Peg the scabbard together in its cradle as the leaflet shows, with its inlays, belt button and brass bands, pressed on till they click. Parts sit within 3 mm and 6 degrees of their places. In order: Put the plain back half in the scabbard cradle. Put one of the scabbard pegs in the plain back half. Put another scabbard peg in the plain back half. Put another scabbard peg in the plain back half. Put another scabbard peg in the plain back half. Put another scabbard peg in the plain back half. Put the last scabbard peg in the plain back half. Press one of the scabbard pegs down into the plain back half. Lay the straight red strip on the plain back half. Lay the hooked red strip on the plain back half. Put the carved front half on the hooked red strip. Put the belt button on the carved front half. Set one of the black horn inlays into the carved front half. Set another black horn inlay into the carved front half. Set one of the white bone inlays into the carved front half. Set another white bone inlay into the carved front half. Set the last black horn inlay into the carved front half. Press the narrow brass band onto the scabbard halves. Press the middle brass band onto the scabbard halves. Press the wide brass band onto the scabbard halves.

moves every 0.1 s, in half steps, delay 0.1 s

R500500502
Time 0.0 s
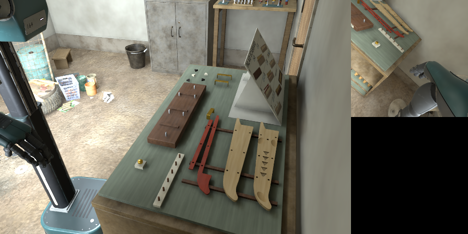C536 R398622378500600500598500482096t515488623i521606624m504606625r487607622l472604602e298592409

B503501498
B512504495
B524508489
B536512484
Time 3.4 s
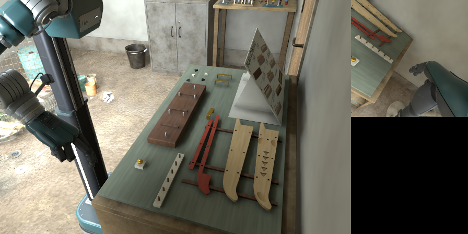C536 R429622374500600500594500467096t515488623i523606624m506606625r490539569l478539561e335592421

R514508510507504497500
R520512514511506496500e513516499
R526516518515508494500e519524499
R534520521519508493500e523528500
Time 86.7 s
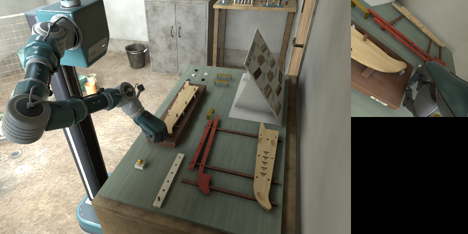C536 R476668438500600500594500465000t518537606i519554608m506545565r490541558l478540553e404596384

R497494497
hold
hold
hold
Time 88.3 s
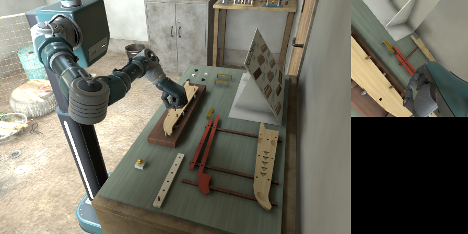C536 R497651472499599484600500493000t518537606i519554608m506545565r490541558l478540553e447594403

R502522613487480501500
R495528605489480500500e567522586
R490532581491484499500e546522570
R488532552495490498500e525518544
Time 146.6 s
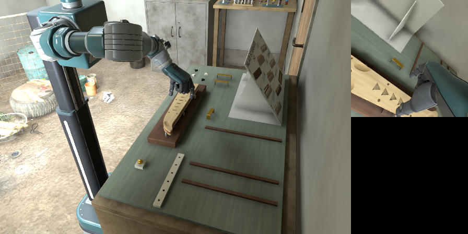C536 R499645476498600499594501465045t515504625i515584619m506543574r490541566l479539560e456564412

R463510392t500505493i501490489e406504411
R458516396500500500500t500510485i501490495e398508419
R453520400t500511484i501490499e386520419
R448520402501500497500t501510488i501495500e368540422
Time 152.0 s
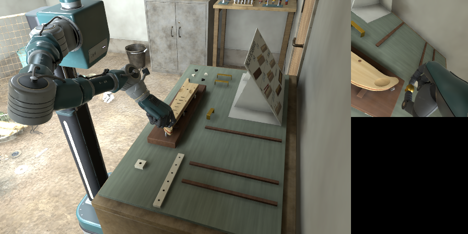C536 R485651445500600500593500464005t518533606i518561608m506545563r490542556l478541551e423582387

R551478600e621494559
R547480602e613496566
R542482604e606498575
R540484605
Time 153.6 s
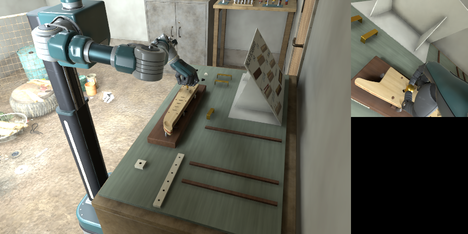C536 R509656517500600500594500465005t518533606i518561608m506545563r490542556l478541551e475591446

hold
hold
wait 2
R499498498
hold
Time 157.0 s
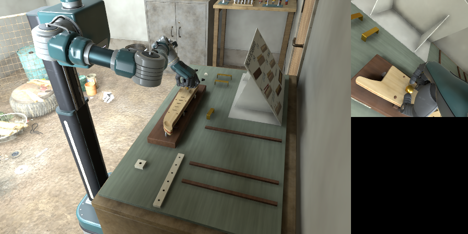C536 R509656517500600499594500465013t518527606i518567608m506544573r490540565l479539557e474595445

R498466501m500500501l500500502
R499468503
R499480503
hold
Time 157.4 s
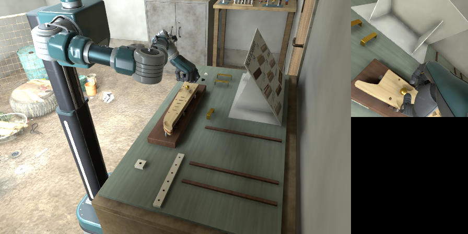C536 R509650517500600499594500465012t518527606i518567608m506543574r490540566l479539559e474593445

hold
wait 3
B499505500
B498514499
B497525499
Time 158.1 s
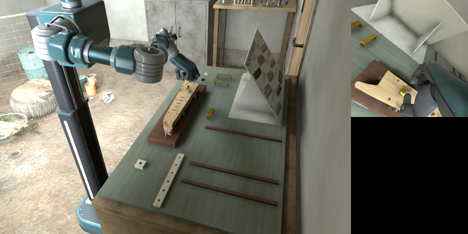C536 R509650519500600500594500465012t518527606i518567608m506543574r490540566l479539559e475593447

B496534498
B495543498
B494550498
B493556498
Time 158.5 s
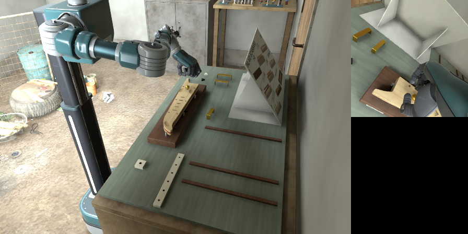C536 R512650532500600499593500464012t518527606i518567608m506543574r490540566l479539559e478593463

B492560498
B492563497
B492563497
B492562497
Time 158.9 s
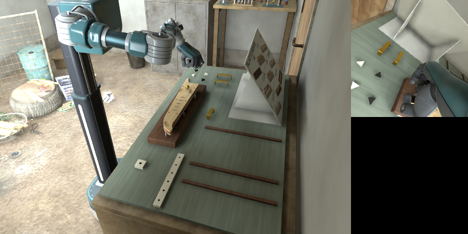C536 R518650559500600499593500464012t518527606i518567608m506543574r490540566l479539559e483593487

B492559497
B493555497
B494549498
B495541498
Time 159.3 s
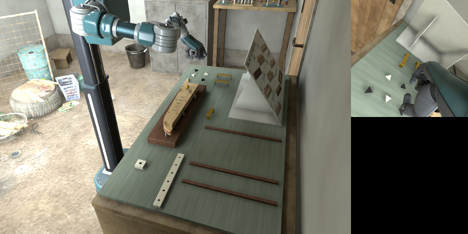C536 R523650579500600499593500463012t518527606i518567608m506543574r490540566l479539559e488593509

B496533499
B497523499
B498513500
hold
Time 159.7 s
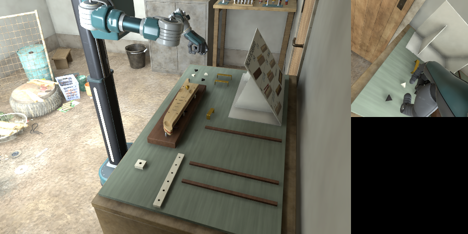C536 R526650591500600499593500463012t518527606i518567608m506543574r490540566l479539559e490593519

hold
hold
hold
hold
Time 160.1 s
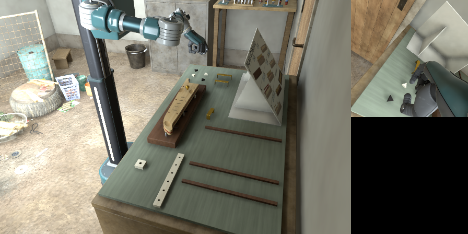C536 R526650591500600499593500463012t518527606i518567608m506543574r490540566l479539559e490593519

R494500496500492500500i499500500
R489500485500482500500
R487504473500472500500
R483508468500466500500
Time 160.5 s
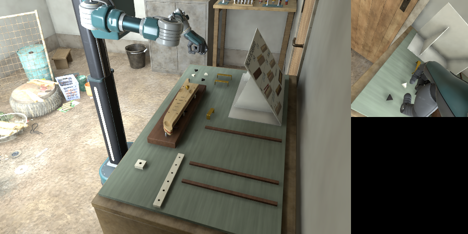C536 R525650589500600499596500470012t518527606i517567608m506543574r490540566l479539559e488592514

R480514467500464500500
R480514467500464500500
R481516469502462499500e466492438
R481516469502462499500e464488439
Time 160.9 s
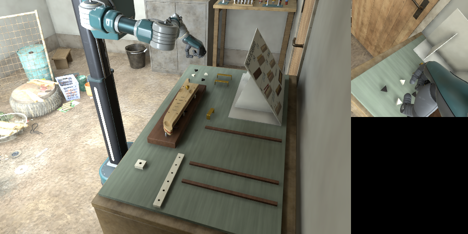C536 R521653581500600499600500499012t518527606i517567608m506543574r490540566l479539559e482591501

R481518469500462500500
R481518469501464502500
R483518468501464502500
R483520468502464499500
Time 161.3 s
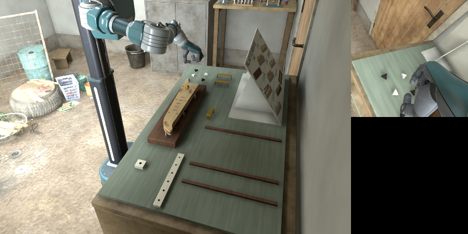C536 R517657574500600499597500526012t518527606i517567608m506543574r490540566l479539559e474589489

R483520468502462499500
R482522471500462500500e464480459
R483522470500464500500
R483524470501466502500
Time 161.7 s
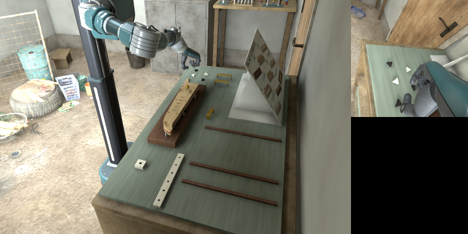C536 R514661567500600500586500551012t518527606i517567608m506543574r490540566l479539559e467586481

R486522476501472502500
R489520483500478500500
hold
R497504499500496500500
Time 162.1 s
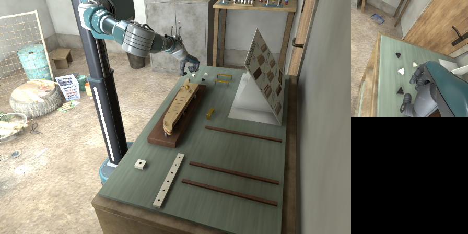C536 R512665563500600500577500563012t518527606i517567608m506543574r490540566l479539559e464584478

hold
hold
R500502504500494500500
R500506506500486500500
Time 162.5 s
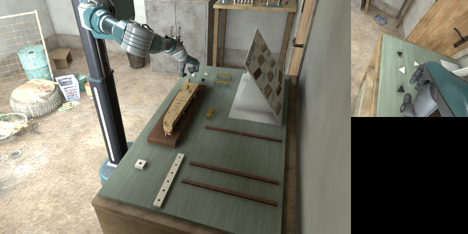C536 R512666563500600500576500565012t518527606i517567608m506543574r490540566l479539559e464584478

R500508506500482500500
R500508506500480500500
R500510506500480500500
R500512506500480500500
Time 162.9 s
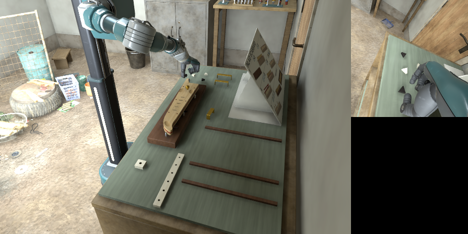C536 R512667564500600500566500575012t518527606i517567608m506543574r490540566l479539559e466580480

R500514506500480500500
R500516506500480500500
R500524506500480500500
R500530506500484500500
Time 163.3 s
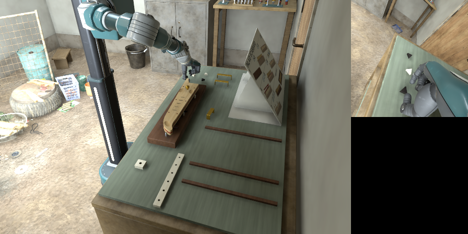C536 R513670565500600500556500583012t518527606i517567608m506543574r490540566l479539559e471576484

R500528504500490500500e515510511
R497522503e504522498
R497512503e500516500
Re499504498
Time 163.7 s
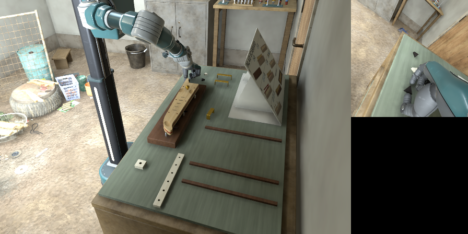C536 R513675565500600501551499586012t518527606i517566607m506543574r490540566l479539559e472578486

Ri500501501
R496504502
hold
R496502502t499499500
R496500502t500502501i500498501
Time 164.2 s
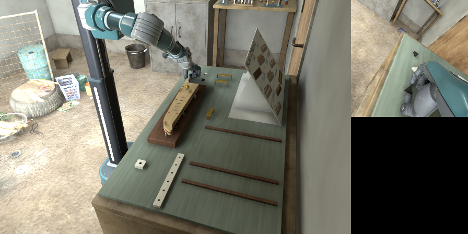C536 R513675565500600501551499586013t517527606i517567607m506543574r490540566l479539559e472578486

Rt500505501i500496501
R497500503
Ri501495500
Rt500502499i501495500
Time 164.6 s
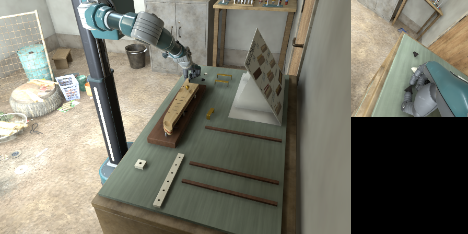C536 R513675565500600500551500586006t518532607i518563608m506543574r490540566l479539559e472578486

R496500502
Rt500498499i500499499
Rt500499499i500499499m500500498r500500498l500500498
Rt500501499i500497499m500500497r500500497
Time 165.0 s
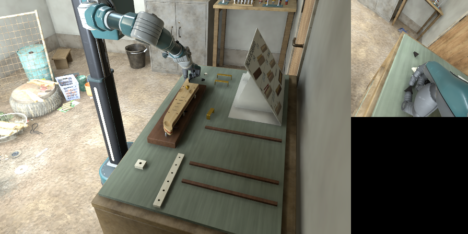C536 R513675565500600500551500586007t517530606i518561607m506543574r490540566l478539559e472578485

Rt500503499m500500497l501500497
Ri500498500m500500497r500500497l501501498
Rm500500497
Rr499501498l500501499
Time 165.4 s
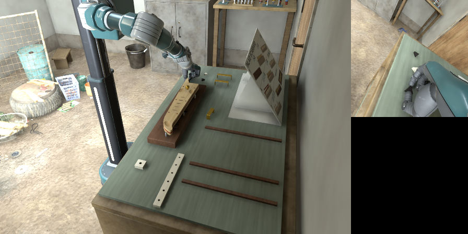C536 R513675565500600500551500586005t517532606i518560608m507543570r491540562l479540556e472578485

R499498503i500498499
R499488503
R498472501500502500500e489490489
R495446489498506501500e472482473
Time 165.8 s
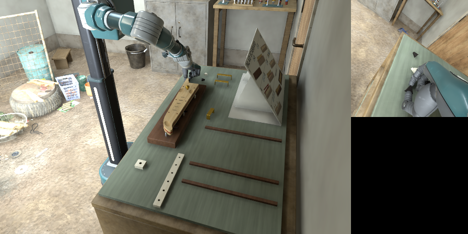C536 R513672565500600500551500586005t517532606i518561608m507543569r490541561l479540555e471577485

R491428473498512501500e459462463
R490420450500520500500
R487428430500528500500
R485442415500534500500
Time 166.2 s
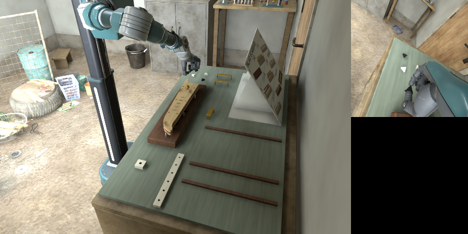C536 R511657555500600500562500578005t517532606i518561608m507543569r490541561l479540555e459569475

R485456409500538500500
R485470409498538501500
R485478409498538501500t501500500i501497498
R485486409498538501500e405520463
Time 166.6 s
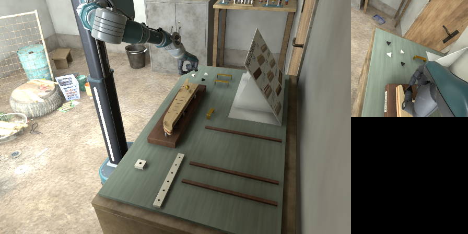C536 R508650535500600500581500558005t518532606i518561608m507543569r490541561l479540555e440568464

R486492408500538500500
R484502407500538500500
R486508407498538501500
R485518409498538501500
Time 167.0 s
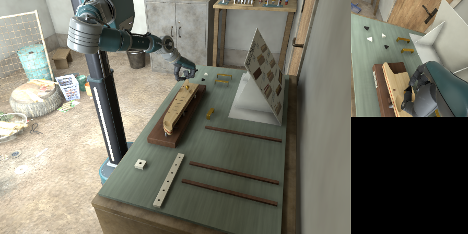C536 R505650512500600500595500531005t518532606i519560607m507543569r490541561l479540555e422573459

R486528413498536501500
R489538435498526501500e464514495
R492540460498516501500
R498526484500508500500
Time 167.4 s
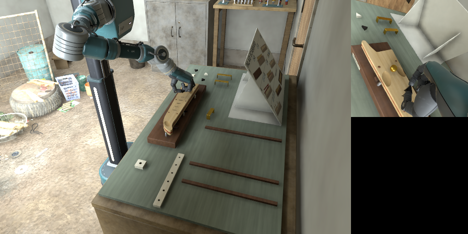C536 R503658500500600500599500515005t518532606i519560607m507543569r490541561l479540555e414576458

hold
hold
hold
hold
R496504502
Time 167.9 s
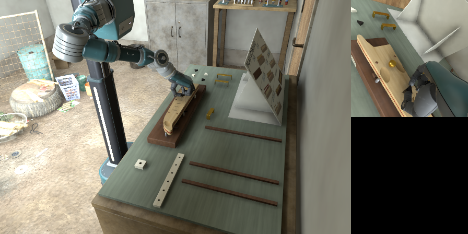C536 R503658500500600500599500514005t518532606i519560607m507543569r490541561l479540555e414577458

R494508500497502499500
R492510501
R495506504500502500500
Ri500499500
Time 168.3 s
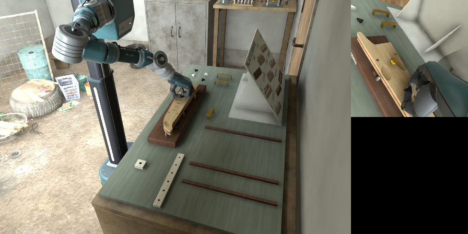C536 R502660499500600500599500513005t518532606i519560607m507543569r490541561l479540555e413578458

Rt500499500i500501500
Rt500498500
Rt500497501i500502500
Rt500497501i500503500
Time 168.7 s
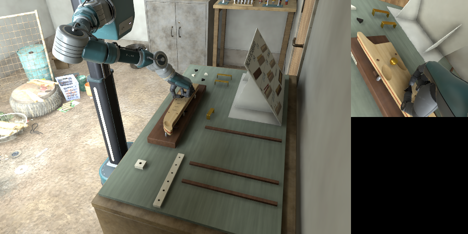C536 R502660499500600500599500513008t518529607i518562608m507543569r490541561l479540555e413578458

Rt500498500
Ri499502500m500500503r500500502l500500502
Rt499500499m500500504r500499503l500499503
R499498503i499501500m500500504
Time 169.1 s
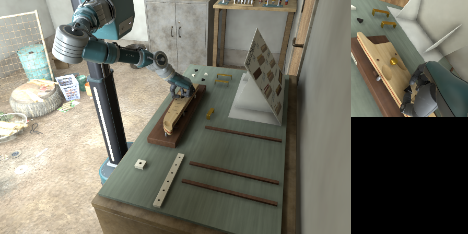C536 R502660499500600500599500513011t518528607i518565608m507543571r490541563l478540557e413578458

R501496502m500500503r500500502l501499502
R503494503r500500502
R509494505
R513496505l500500501
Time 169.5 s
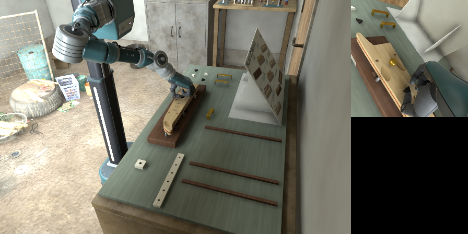C536 R503659499500600500599500513011t517528606i517566608m507543574r490540566l479539559e414577458

R513498505
hold
hold
R493498503
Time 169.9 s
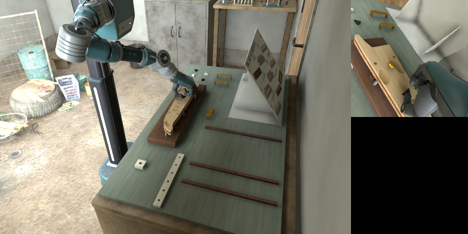C536 R505659500500600500599500513011t517528606i517566608m507543574r490540566l479539560e416577458

R487496501
R487496501
hold
hold
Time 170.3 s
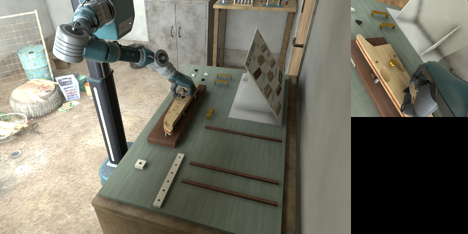C536 R503659499500600500599500513011t517528606i517566608m507543574r490540566l479539560e414577458

hold
R500484506t500499500i500502500
R503466514
R515458541500506500500i500501500
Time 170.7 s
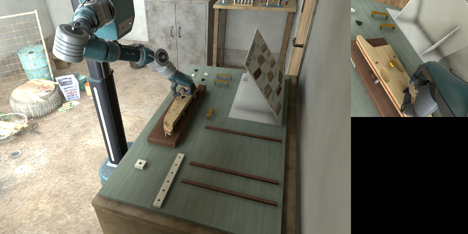C536 R504654501500600500599500512013t517527606i517567608m507543574r490540566l479539560e414576458

R529462570500510500500e558484504
R538474593498512501500e591488512
R543486601498514501500e608498521
R540500604500516500500e613506529
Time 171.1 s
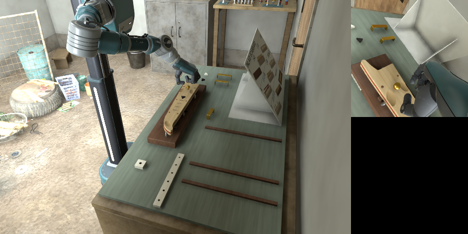C536 R511650517500600500600500504013t517527606i517567608m507543574r490540566l479539560e431575461

R540504604500514500500e615512539
R540510604499514498500e619518553
R540516604499514498500e615524559
R542522604500514500500e609526570
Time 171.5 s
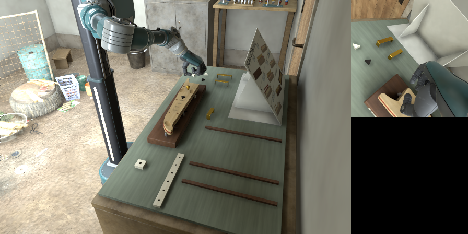C536 R520653541500600500600500493013t517527606i517567608m507543574r490540566l479539560e455578471

R541528600500514500500e602530580
R539534596499514498500
R534540590499514498500
R523546568500510500500
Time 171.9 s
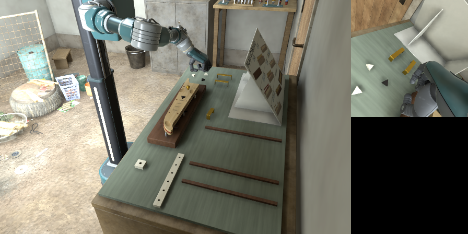C536 R528659558500600500599500484013t517527606i517567608m507543574r490540566l479539560e474585488

R513546542
R505528517
hold
hold
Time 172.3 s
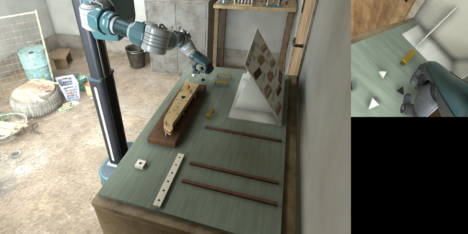C536 R530665563500600500598500482013t517527606i517567608m507543574r490540566l479539560e478591494

R499500503
R500502504
R504518505500502500500e500508506
R507532506e503516512
